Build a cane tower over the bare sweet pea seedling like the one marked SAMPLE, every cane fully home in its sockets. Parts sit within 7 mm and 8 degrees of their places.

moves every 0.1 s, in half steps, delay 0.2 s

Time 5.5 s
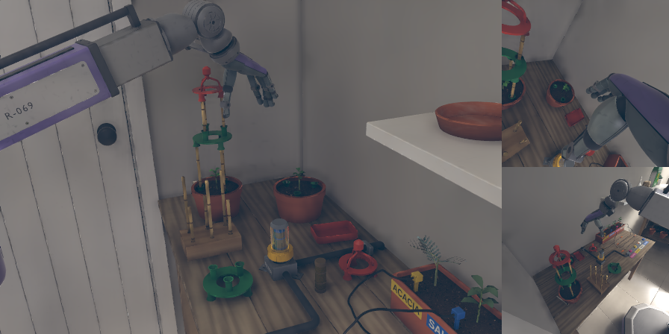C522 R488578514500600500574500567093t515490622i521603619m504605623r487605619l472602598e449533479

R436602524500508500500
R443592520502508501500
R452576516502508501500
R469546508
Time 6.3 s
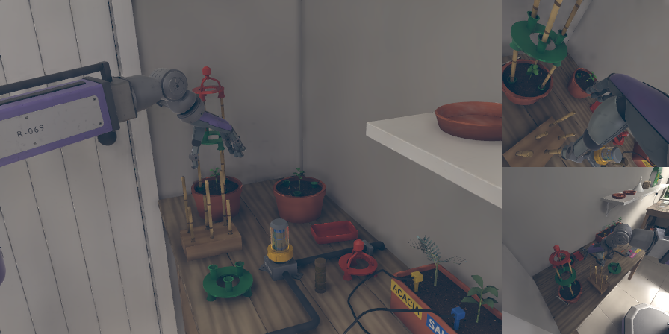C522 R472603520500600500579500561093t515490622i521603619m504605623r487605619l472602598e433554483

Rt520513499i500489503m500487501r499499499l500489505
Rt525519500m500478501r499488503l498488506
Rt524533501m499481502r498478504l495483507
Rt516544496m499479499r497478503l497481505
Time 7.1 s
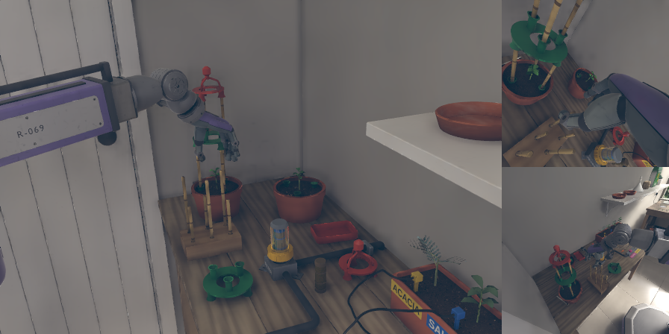C522 R472603520500600500579500561017t546548615i521593622m504568621r485575623l468572608e433554483

Rt497511490m501482490r503480494l507484497
Rm501484489r503481492l506484495
Rm501485488r502482490l506485494
Rm501487489r502483489l505488494
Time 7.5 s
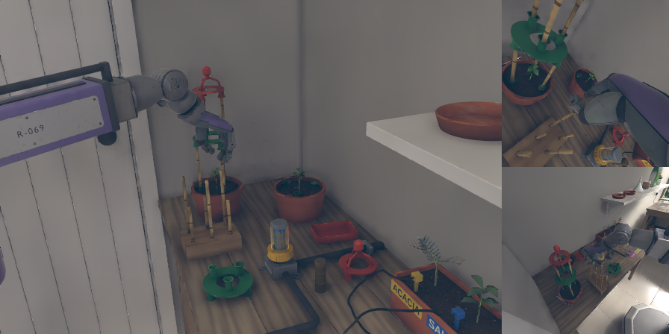C522 R472603520500600500579500561000t544562606i521593622m505549612r488553618l474554606e433554483

Rr501487490l504491494
Rr501491491l503494495
Rm500499499r501495493l502496496
R501496498r501496494l502497496
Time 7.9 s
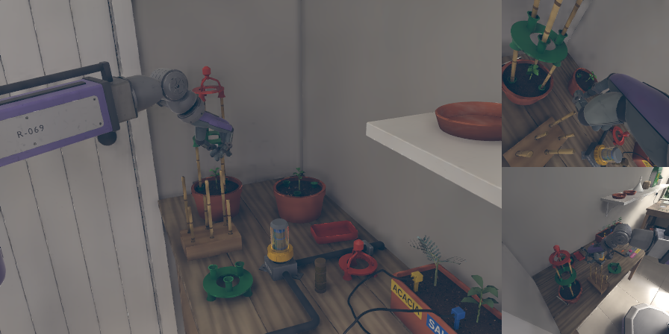C522 R472603520500600500579500561000t543565603i521593622m506534600r490532605l480538598e433554483

Rr501497494l502497496
Rr500497493l503498496
R499500498r500498494l504498496
Rr500498494l503498496
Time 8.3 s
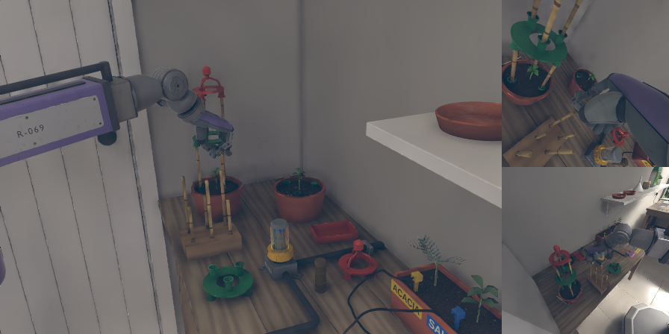C522 R472603520500600500579500561000t543565603i521593622m506533600r491529599l481534594e433554483

Rr500498493l504499496
R501514498r500498493l504499496
R502540499r500499493l503499495
R502566499498500499500r500499493l504499495
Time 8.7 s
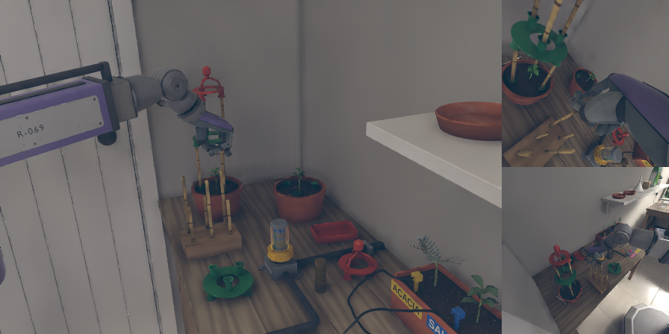C522 R472604520500600500579500561000t543565603i521593622m506533600r491527590l482532589e433555483

R502574499r500499493l504499495
R500572500r500500494l503499494
R498564501l503499494
R496546501l503499494
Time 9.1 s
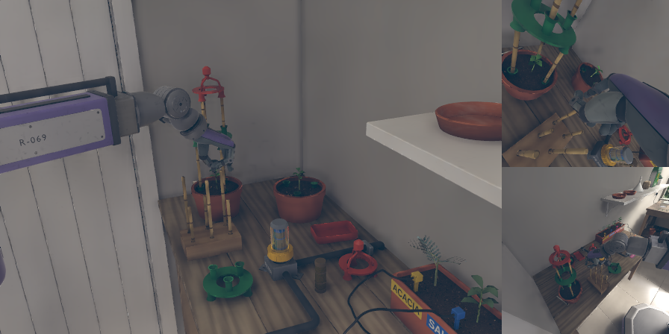C522 R472617520500600499579500561000t543565603i521593622m506533600r492526583l482530584e434565484

R498524499l502498494
Rl502499494
Rl502499494
Rl503500494
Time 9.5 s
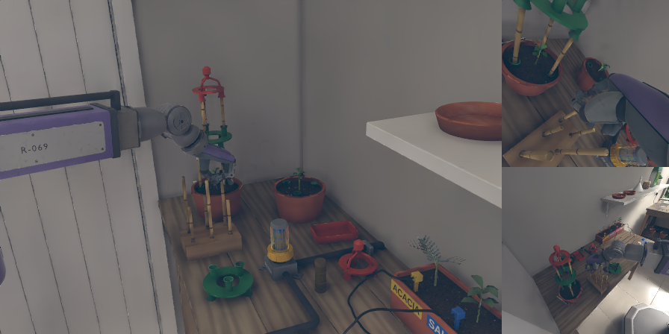C522 R472623520500600499579500561000t543565603i521593622m506533600r492526579l481529577e433570484

Rt491506495l503500495
Rt485507495
Rt486507495
Rt490504498
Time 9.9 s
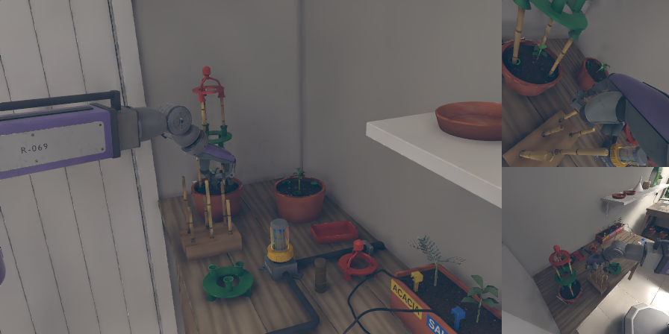C522 R472623520500600499579500561000t532570600i521593622m506533600r492526581l483528572e433570484

Rl501500500
Rt497501499
Rt496498498m499500500
Rt495494500
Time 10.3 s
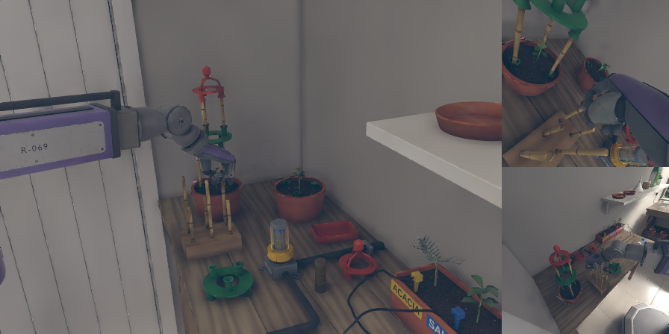C522 R472623520500600499579500561000t526572598i521593622m506534600r492526581l483528571e433570484

Rt496490502
Rt496491502m500499499
Rt496495499
Rt498502494
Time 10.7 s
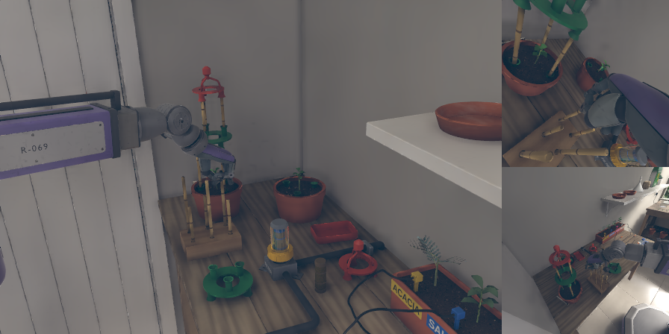C522 R472623520500600499579500561000t525564598i521593622m505533599r492526581l483528571e433570484

hold
hold
R498468499t499501498i500499500m500502502
R500438500
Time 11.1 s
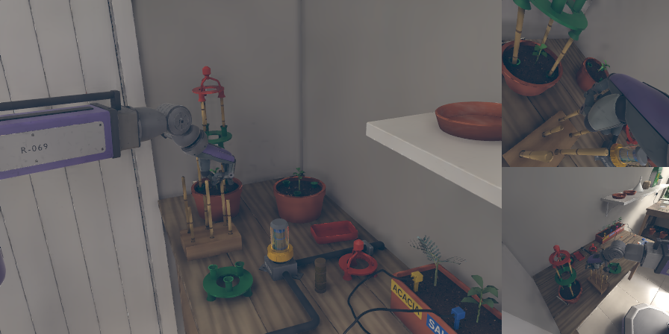C522 R472623520500600499579500561000t525565594i521593622m505532598r492526581l483528571e433570484

R509414504
R526412511i500499500
R553424526
R578438541t499500500
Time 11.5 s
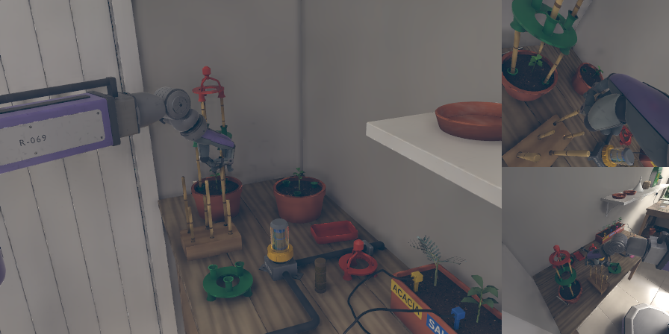C522 R475608522500600499579500561000t525565593i521591622m505534600r492526581l483528571e435560485

R592450549
R596450552
R596452552502500499500
R594450552
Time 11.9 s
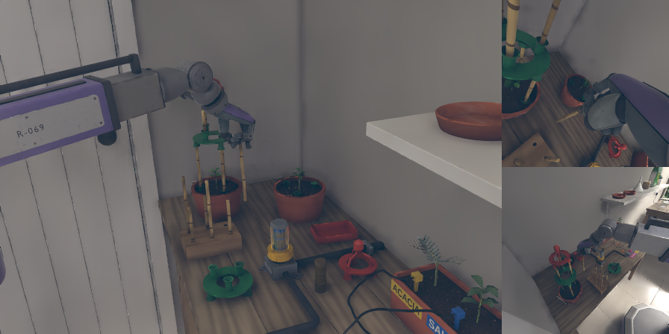C522 R492598531500600499579501561000t525565594i521591622m505534600r492526581l483528571e450550494

R596452550
R596450550
R594452550
R594452550
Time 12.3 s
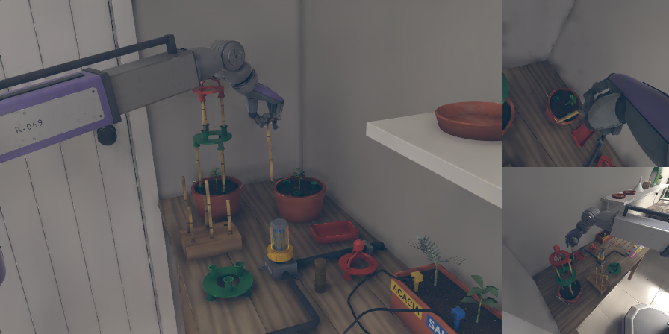C522 R507590540500600500579500561000t525565594i521591622m505534600r492526581l483528571e468543505

R596458552
R596472550
R583512545
R567552534
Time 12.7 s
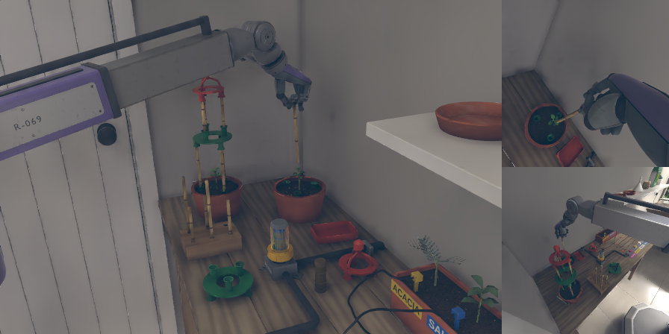C522 R525583550500600500579500561000t525565594i521591622m505534600r492526581l483528571e486536515

R538578520
R517580507
R502552499
R499524498
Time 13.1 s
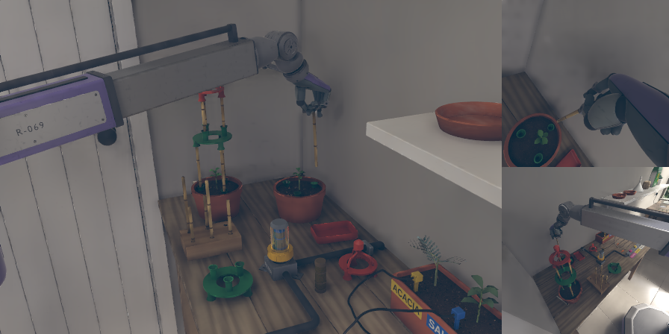C522 R535596555500600500579500561000t525565594i521591622m505534600r492526581l483528571e495546520

hold
hold
hold
hold
R499496498
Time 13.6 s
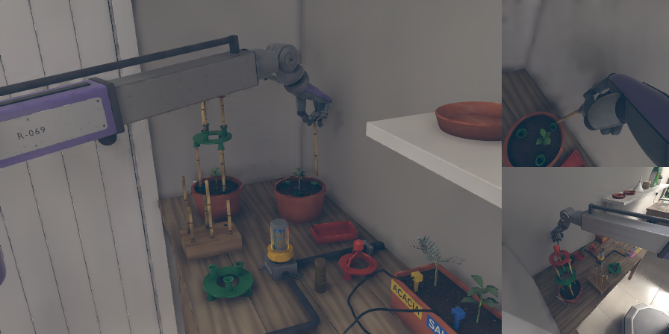C522 R535598555500600500579500561000t525565594i521591622m505534600r492526581l483528571e495549520

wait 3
R497512495498500506500
R498528493497500510500
R498536493
R499534496
R499536498
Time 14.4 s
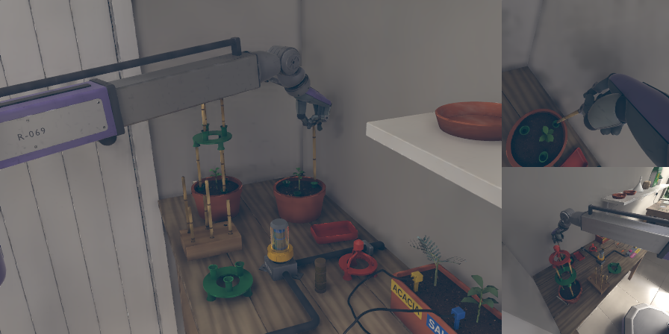C522 R534602554496600499579504561000t525565594i521591622m505534600r492526581l483528571e496552520

R499544498
R499552498
R499550498
R499532498
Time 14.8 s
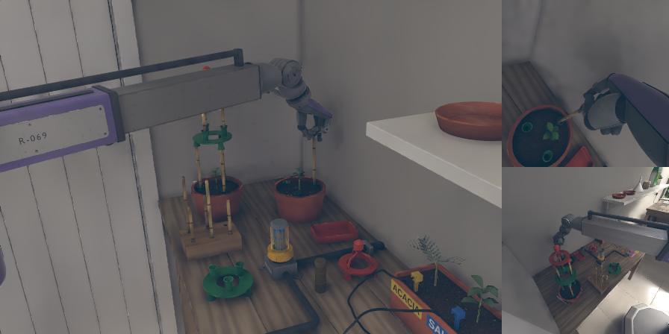C522 R534612554496600499579504561000t525565594i521591622m505534600r492526581l483528571e496559520

R499514498
hold
hold
Rt502501500i500499501m500499500
hold
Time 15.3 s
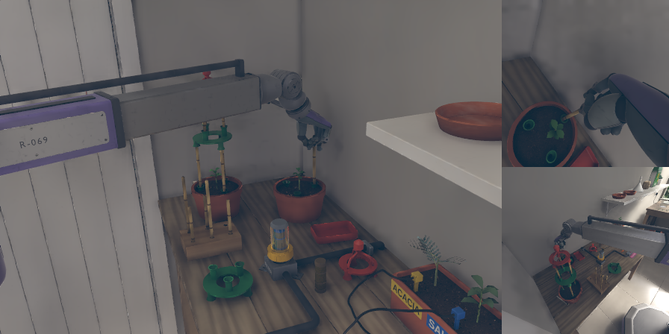C522 R534615554496600499579504561000t525565593i521591622m505534600r492526581l483528571e496563520

hold
Rt502500501i500501500
Ri500502500
hold
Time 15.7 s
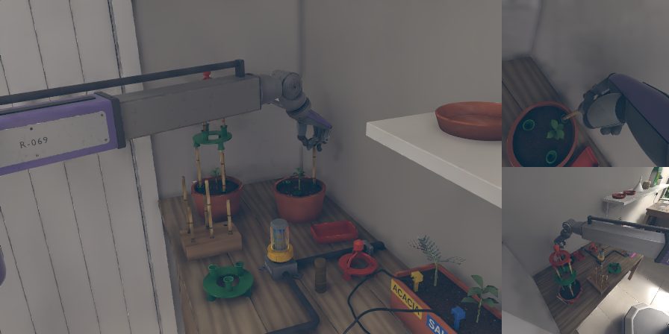C522 R534615554496600499579504561000t528566593i521590623m505533600r492526581l483528571e496563520

Rt501500500i500502500
Rt501500499
hold
Rt501500499
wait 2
R501468498t509500499l499500500
R501438496500498500500
R500412494500494500500t507500499
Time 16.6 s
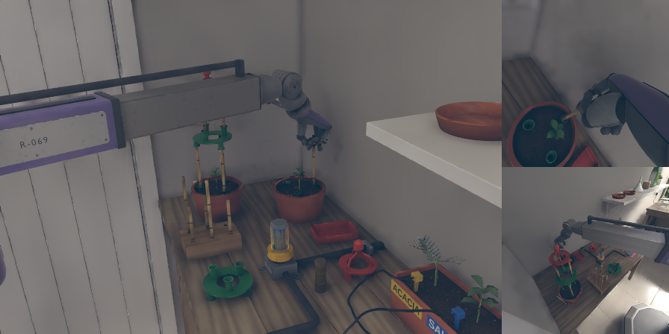C522 R534615554496600499579504561000t530566593i521592622m505533600r492526581l483528571e496562520

R492410490500490500500
R475424479500482500500
R453442465500474500500
R429472446502466501500
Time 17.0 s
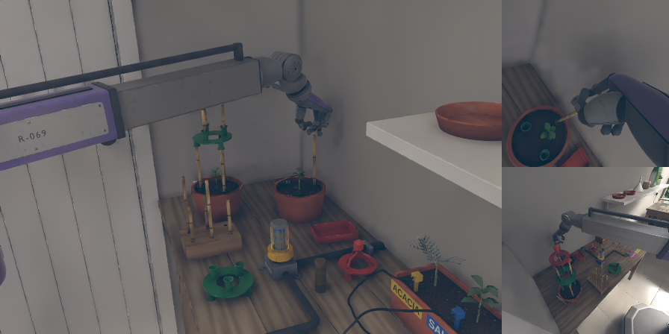C522 R533598553497600499576504565000t539566592i521592622m505533600r492526581l482528571e496549517

R414494434502466499500
R403510427502466499500
R401514428500466500500
R402512426500466500500
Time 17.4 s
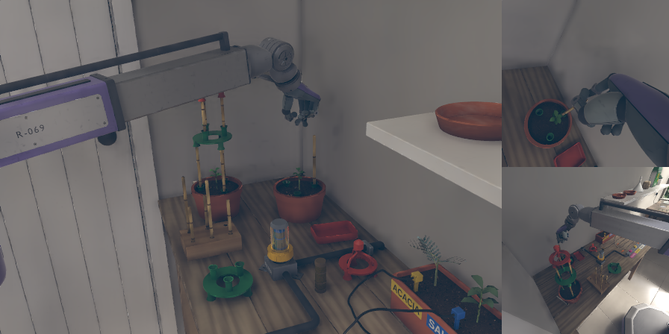C522 R521595543498600499562502578000t539566592i521592622m505533600r492526581l482528571e485547504

R400512426500466500500
R400512426502466501500
R400514426502466501500
R402514424499468502500
